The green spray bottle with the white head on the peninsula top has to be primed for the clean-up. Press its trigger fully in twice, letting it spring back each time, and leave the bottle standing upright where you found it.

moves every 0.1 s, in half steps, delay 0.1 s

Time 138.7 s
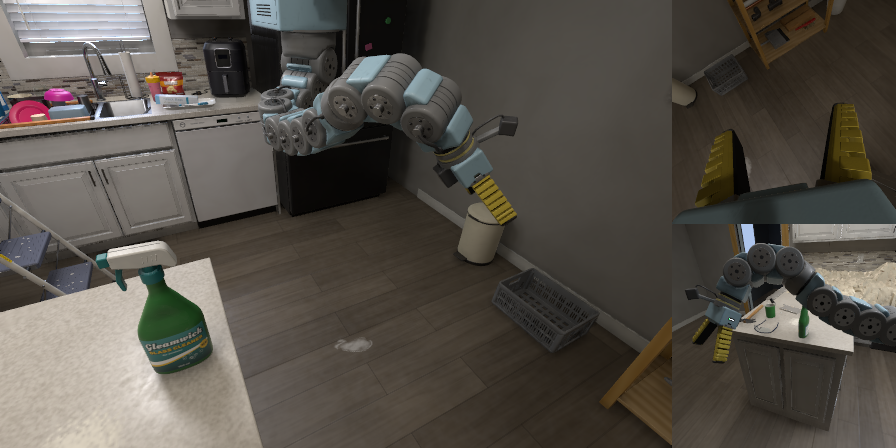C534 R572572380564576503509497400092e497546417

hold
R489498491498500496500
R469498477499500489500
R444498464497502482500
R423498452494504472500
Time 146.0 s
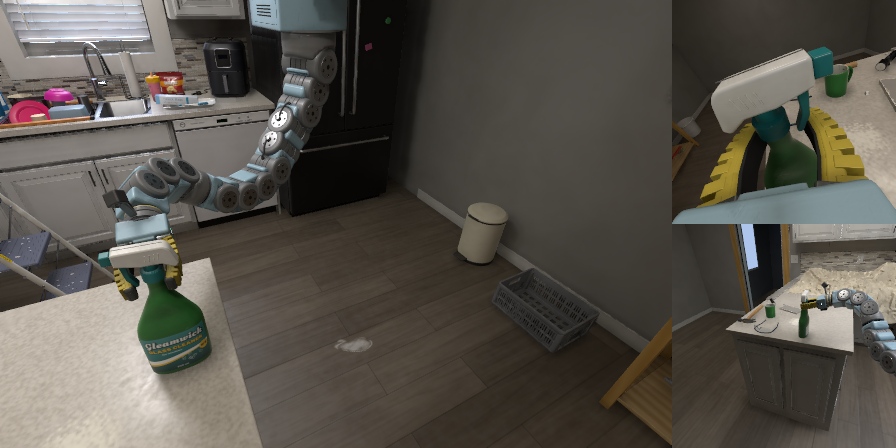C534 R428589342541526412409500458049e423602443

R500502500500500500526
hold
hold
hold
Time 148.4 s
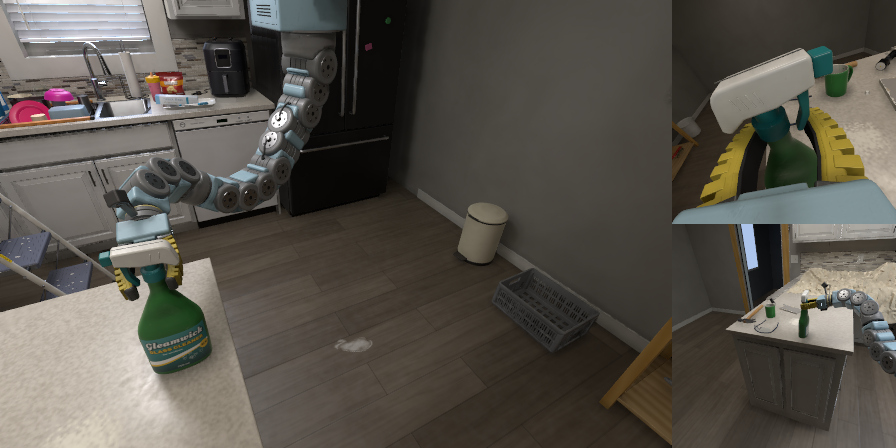C534 R429589342541526412409501458043e423603443

R500496500499498502490
R498498499499500502490
hold
hold
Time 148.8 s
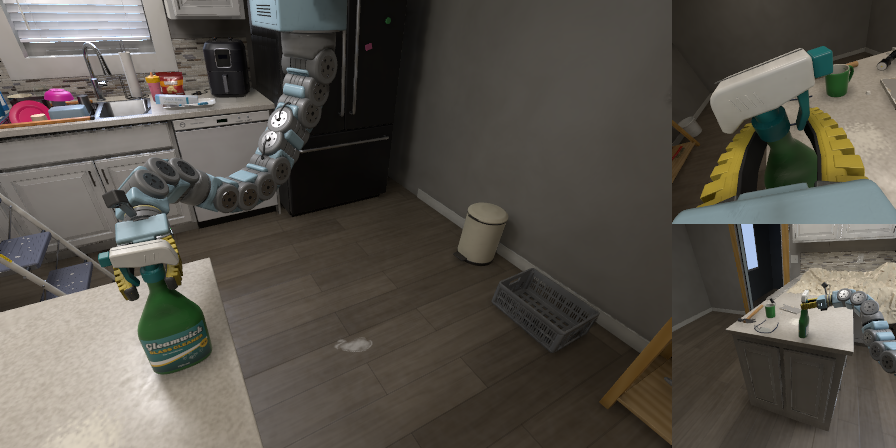C534 R429589342541525413409501458042e423603443

hold
hold
R500496500
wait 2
R497496497500500500540
R493496496500500500540
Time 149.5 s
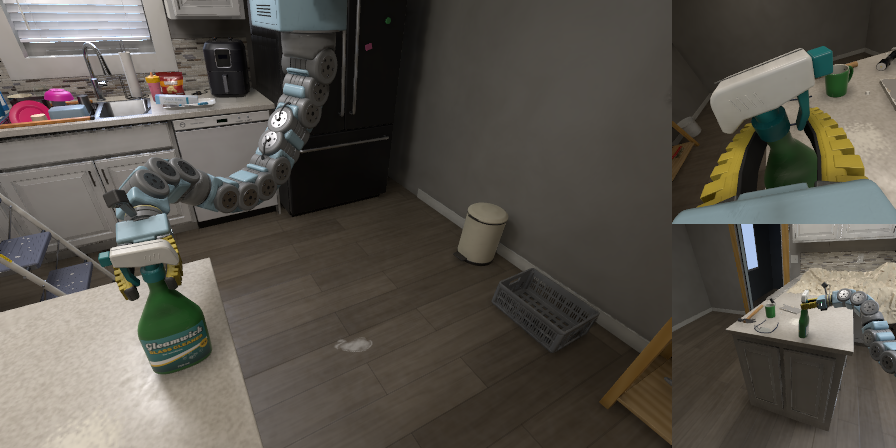C534 R429589343541526412409500458042e423603443

R493496496499500502538
R494500501
R494498508
R490496518
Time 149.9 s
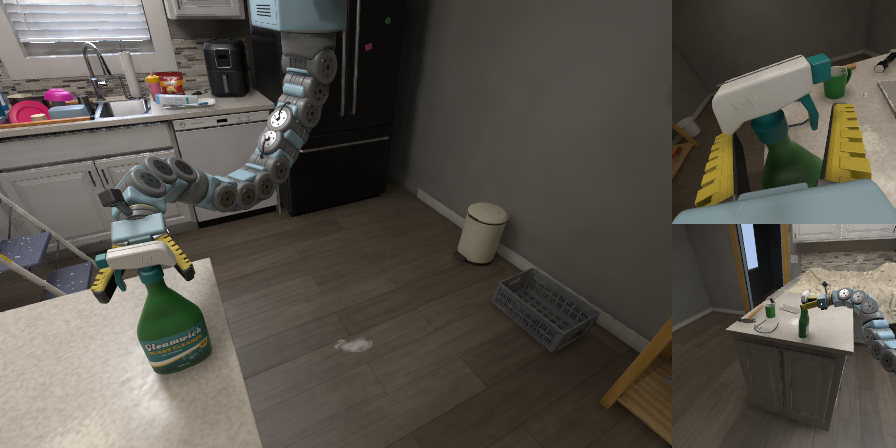C534 R427588342541525412409500458092e422602443

R484492536
R475486552
R467480566
R465478574
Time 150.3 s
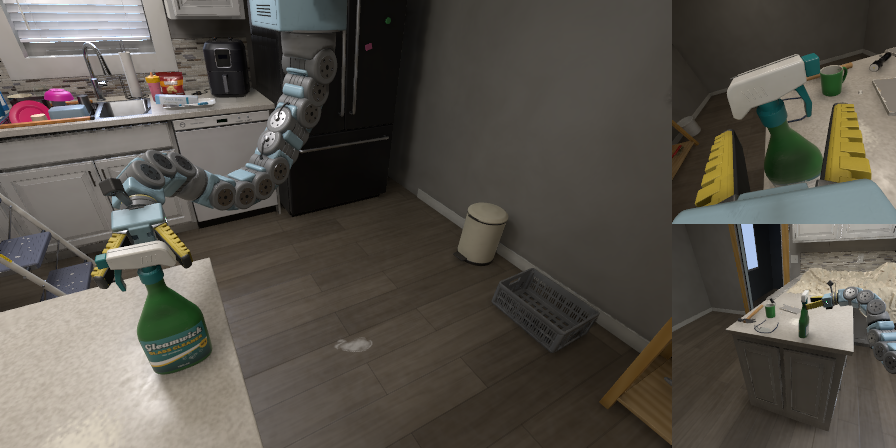C534 R424586350540525412409500458092e419603448

R467484569
R473484555
R481488539
R487492528
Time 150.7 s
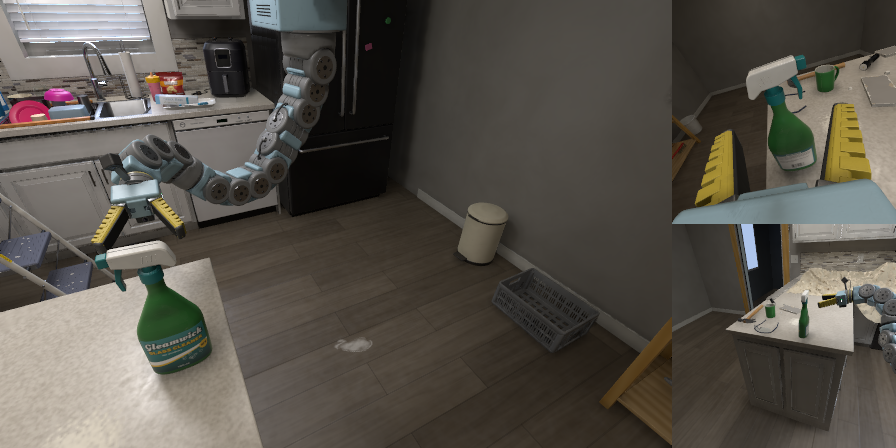C534 R417581364540525412409499458092e413603457

R493496515
hold
hold
hold
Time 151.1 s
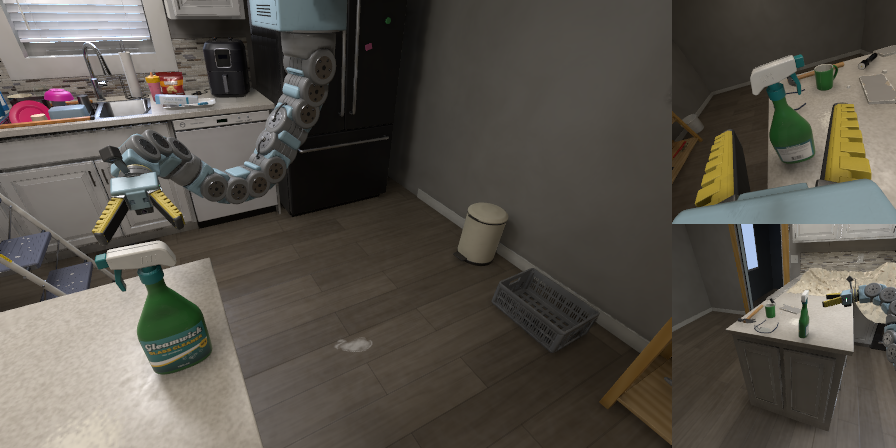C534 R415581368541525412409500458092e412603460

hold
hold
hold
hold
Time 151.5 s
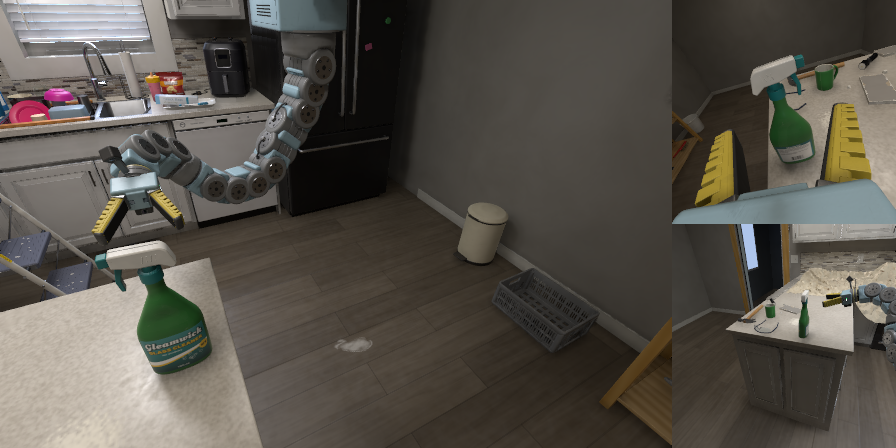C534 R415581368541525412409500458092e412603460

hold
hold
